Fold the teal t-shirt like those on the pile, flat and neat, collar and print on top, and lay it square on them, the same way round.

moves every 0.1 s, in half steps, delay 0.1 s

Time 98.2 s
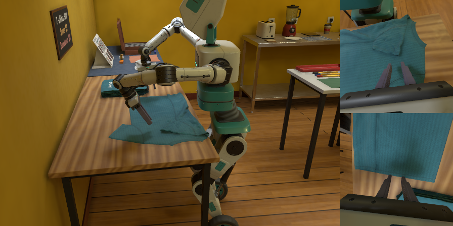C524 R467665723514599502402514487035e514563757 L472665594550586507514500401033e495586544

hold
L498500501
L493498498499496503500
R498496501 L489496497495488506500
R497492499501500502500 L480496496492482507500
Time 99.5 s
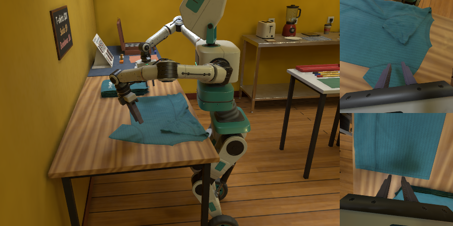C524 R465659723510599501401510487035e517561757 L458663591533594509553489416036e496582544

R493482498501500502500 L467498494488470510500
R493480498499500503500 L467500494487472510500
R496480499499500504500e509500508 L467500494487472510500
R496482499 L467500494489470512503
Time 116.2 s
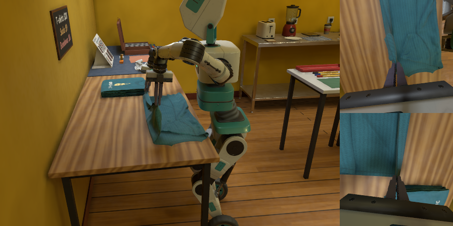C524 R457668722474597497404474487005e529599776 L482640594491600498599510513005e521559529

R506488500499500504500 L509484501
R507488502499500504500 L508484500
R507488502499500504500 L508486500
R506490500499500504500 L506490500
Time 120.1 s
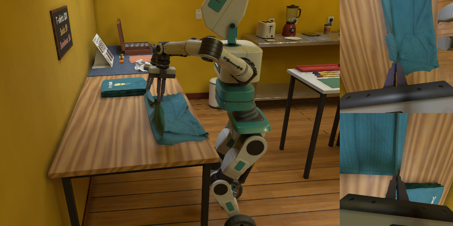C524 R460664723470595496406469487005e543599767 L485636595490599499599511514005e540559538

R480500502 L481498500 B489500500
R484500501 L484500501 B491500500
R485500500 L484502501 B493500501
R487500500 L487500500 B494500501
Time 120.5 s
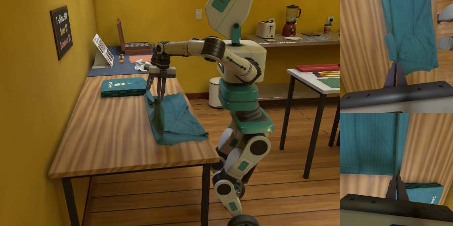C524 R460664723469595496406469487005e545599765 L486635594489599499599511514005e543559540

R492500500 L492500500 B496500500
R496500499 L496500499 B497500499
hold
R498500501
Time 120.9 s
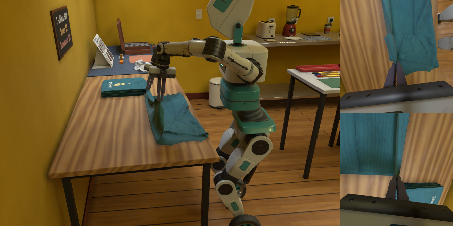C524 R460664723469595496406469487005e546599764 L486635594489599499599511513005e544560541

L500500500
hold
hold
R502500499501500502500 L504502501
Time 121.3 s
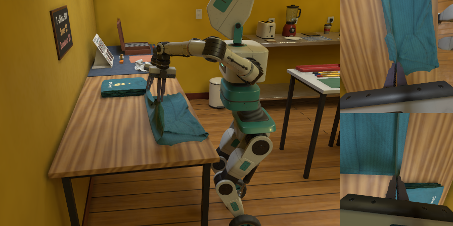C524 R460664723469595496406469487005e546599764 L486636594489599499598511514005e544560541

R504502501499500504500 L511504501501500502500
R507502502500500506500 L518506503499500504500
R506502500498500507500 L524508503
R509504501499500509500 L531512505499500504500
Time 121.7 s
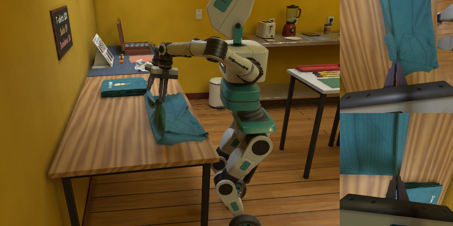C524 R461664723466594496407466487005e548600765 L489637595487599498598513513005e545559539

R511506503497500511500 L535516506499500504500
R513506500498500513500 L537518505499500504500
R511506501498500513500 L535520506500500506500
R511506501498500513500 L535522506500500506500
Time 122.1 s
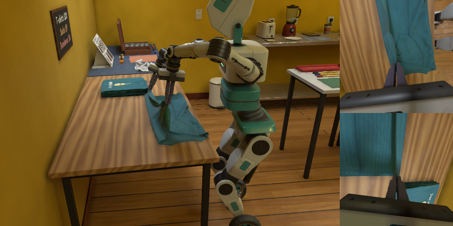C524 R464666723458591495410458488005e553601769 L496640596484599498598516513005e548559537

R511508503498500513500 L535522506499500504500
R511508503498500513500 L533524506499500504500e508494498
R511508501498498513500 L533526506498500507500
R511510501498498513500 L531528507498500507500
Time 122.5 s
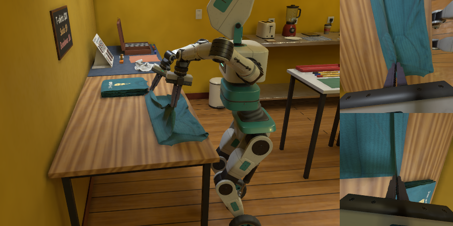C524 R466667724449586493415449488005e559602773 L504646597479598497597521513005e550559535

R511510503498500513500 L531530505500500506500
R509510501500500513500 L531532505500500506500
R508508500498500513500 L529534506499500504500
R509510501498500513500 L526534504499500504500e487516500
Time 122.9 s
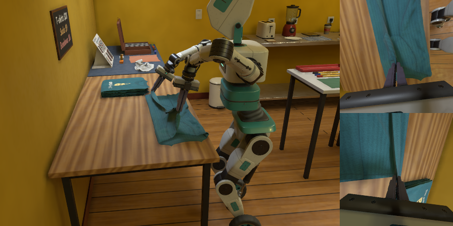C524 R468669724442581492420441488004e565603776 L510651598474597497596526513005e550559534

R507510502498500513500 L525534505e484528495
R507510502498500513500 L524536503501500504500e484526501
R507508502497500511500 L522536504e483516507
R506508500499500511500 L520532504499500503500e482512510
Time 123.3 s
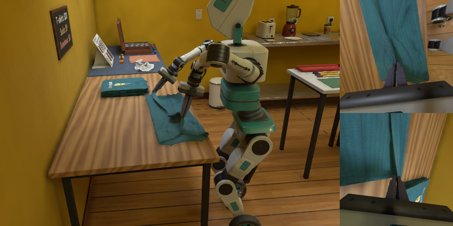C524 R470671724433574491427433490004e570604778 L516660599471596496595529513005e547564534

R504508499499500509500 L513526502
R502504499500500506500 L509520501
R503502501499500504500 L507514502501500502500
L504506501
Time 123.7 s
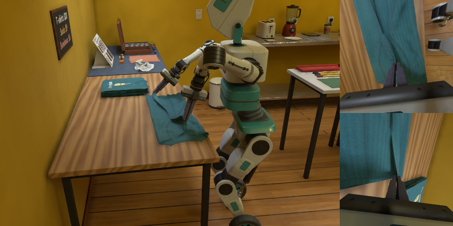C524 R471673724429570490431429490004e573605778 L519665600470595496594530513005e543566536

hold
hold
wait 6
R500500500500500500514 L500502500500500500516
R500502500499500498515 L502504499499500498517e497512497
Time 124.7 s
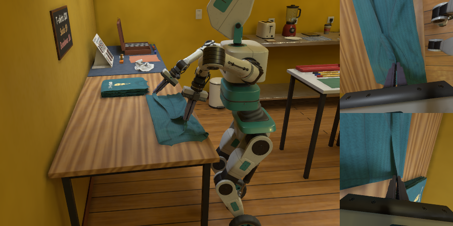C524 R471673724429570490431428490004e574605778 L519666600469595496594531513005e543567536

R500502500501500497500 L504504499
R502500499501500497517 L504506501499500498516
R504500499501500496500 L507508502501500497500
R506502500500500494500 L511508503501500496500
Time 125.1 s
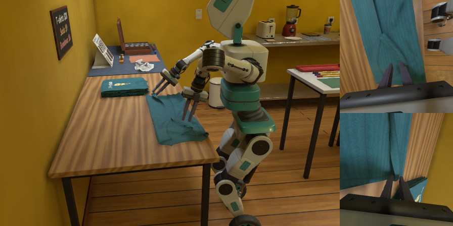C524 R471673724430571490430429490021e573605778 L520667600471595496595530513025e542568536

R509504501501500489500 L517510501501500491500
R514506504503502482500 L522512504502500487504
R521506502504500478500 L526516504502500485500
R528506502503500476503 L531516505503500482500
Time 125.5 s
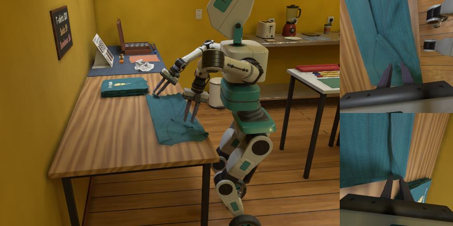C524 R473674725436577492424436490021e572605778 L523669601477597497596524513029e542570536

R533506504502500474500 L535512506502500480500
R535504504504500474505 L538506507502500480504
R537498503504500472500 L538498509502500480500
R539494505504500472503 L540488508504500478503
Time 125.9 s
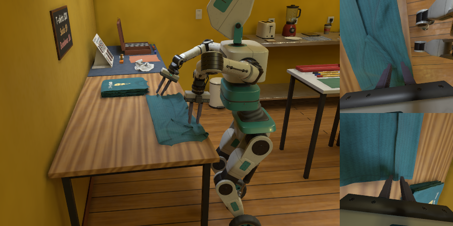C524 R479675725450586493415449488027e569603777 L529672602489599498598512514033e541572536

R541486504504500472500 L538480507504500478500
R541482504504500472505 L530474508504500478503
R539478503505494475500 L517468507503506482500e508490498
R537474503506488479505 L506466506502512487500e506484500
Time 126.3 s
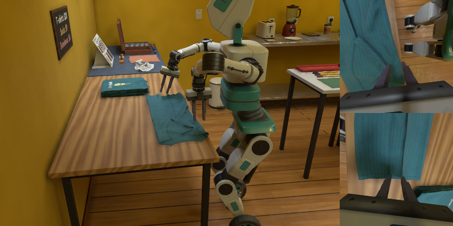C524 R489672726472596496405471487034e566602776 L538668604507600501599493514039e542572534

R532464503505486482500 L500462508503514491500
R528458504505486484503 L497458511502516493504
R524460503504486486500e489482497 L495460512503514495500
R520464502503488489500e489484497 L497466511503512495500
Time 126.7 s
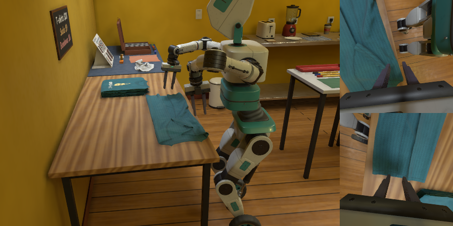C524 R496665727486599498404485477042e564599775 L539659606514599502599486503043e544569534

R515472500503492491500e491488497 L499474509501508497500e501494502
R508480500502494493500 L498482507501506497500e499496504
R504490501
L499498503500500500500
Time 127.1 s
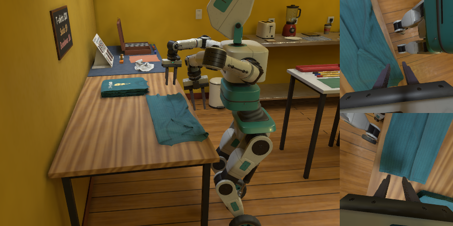C524 R499658727493600499405493470042e563596775 L538653608517598502598483496043e543567535

hold
L500500500
hold
R497500499
B500500498
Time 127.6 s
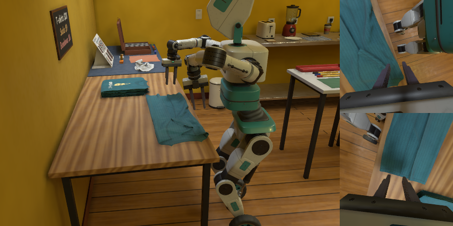C524 R500658727493600499405493469042e563596775 L538653608517598502598483496043e543567536

R497500499 L499500503 B500500496
R499500496 L499500503500502500500 B500500495
R496500495500498500500 L499500503 B500500495
R496500493 L499500503 B500500493
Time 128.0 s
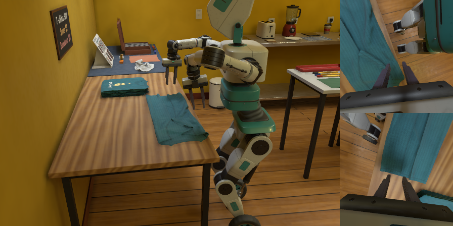C524 R500658728493600499405493470042e563596775 L538653609517598502598483495043e542567537

R493500492500498500500 L499500503 B500500492
R492500490500498500500 L499500504 B500500490
R492500488500496500500 L497500503500502500500 B500500489
R489500487500496500500 L497500503 B500500488
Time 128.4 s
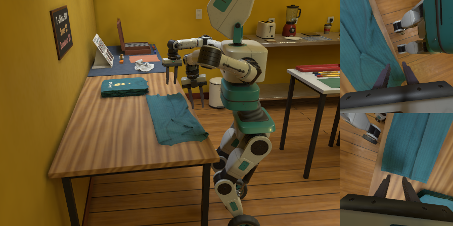C524 R501658728493600499405493471042e564596775 L537653612517598501598483491043e539567539

R486500486500496500500 L499500503 B500500487
R485500482500496500500 L499500503 B500500486
R486500480500494500500 L499500503500502500500 B500500485
R485500478500494500500 L499500503 B500500484
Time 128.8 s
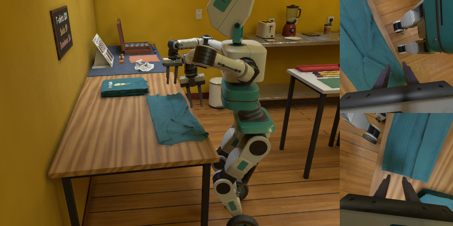C524 R501658729493600499404493472042e566596775 L535653615517598500598483486043e534567543

R483500479500494500500 L499500503 B500500483
R482500477500494500500 B500500482
R481500476501494502500 L501500502 B500500481
R479500474501494502500 L499500503500502500500 B500500480
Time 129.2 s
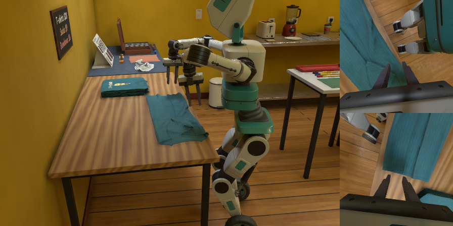C524 R502658730494600499404494472042e567596774 L533653620517598499597483481043e529567547

R478500473500492500500 L499500503 B500500479
R477500471500492500500 B500500479
R477500469498492501500 L501500502 B500500478
R476500468498492501500 B500500477
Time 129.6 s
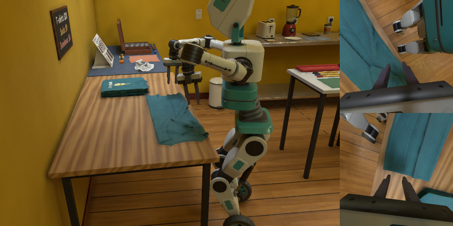C524 R503658731493600500404494473042e569596773 L532653624517598498595483474043e522566553

R474500469500492500500 L499500503 B500500477
R472500468500492500500 B500500477
R472500465500490500500 B500500476
R474500467500490500500 B500500476
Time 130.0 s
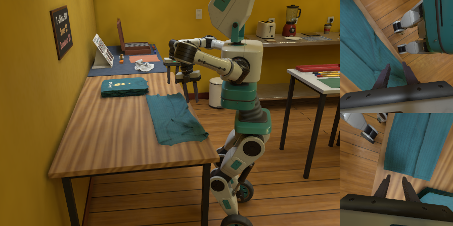C524 R503658731493600499404493474042e571596772 L530653631517598497593483467043e516566560

R474500467501490502500 L501500502500502500500 B500500476
R472500466501490502500 B500500476
R472500464500492500500 B500500475
R471500464500492500500e467490475 B500500475
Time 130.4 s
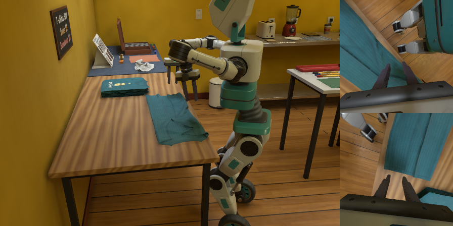C524 R503658732493600500404493473042e573596769 L530653637517598495590483459043e510566567

R472500464498490501500e470492478 L498500501 B500500475
R471498464498490501500 B500500476
R472500463500490500500 L500500500 B500500476
R471500464500490500500 B500500476
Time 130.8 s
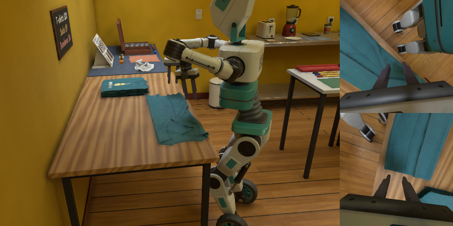C524 R503658732493600499404493474042e575595767 L529653643516598494586483453043e504567575

R471500464500490500500 B500500476
R473500465500490500500 B500500477
R472500466500492500500 L499500499 B500500477
R472500466499492501500 B500500478
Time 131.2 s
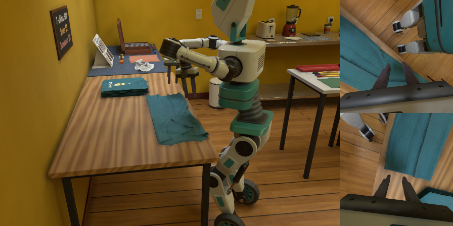C524 R504658732494600499404494474042e576595763 L529653648516598493583483447043e500567583

R473500465500490503500 B500500478
R473500467501490501500 L501500499500498500500 B500500479
R474500469500492500500 B500500480
R477500469500492500500 L500500497 B500500480
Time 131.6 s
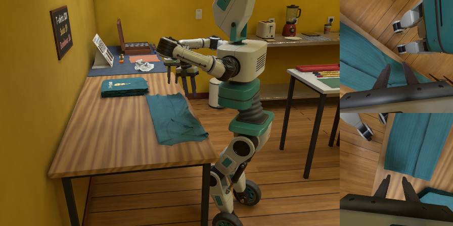C524 R503658732493600500404493473042e578595760 L530653653515598492580483442043e496567590

R478500471500492500500 B500500481
R476500472500492500500 L500500497 B500500482
R477500471500492500500 B500500483
R478500473500492500500 L500500497500498500500 B500500484
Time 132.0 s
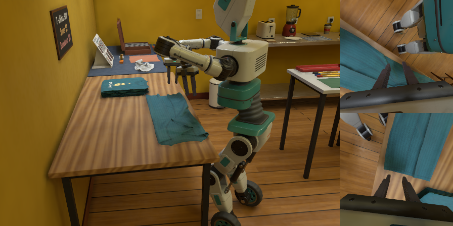C524 R503658731494600499404494473042e578595756 L530653658515598491576483437043e493567596

R481500476499494502500 L500500497 B500500485
R481500476500494503500 B500500486
R482500477502494501500 L500500497 B500500487
R482500480500494500500 B500500489
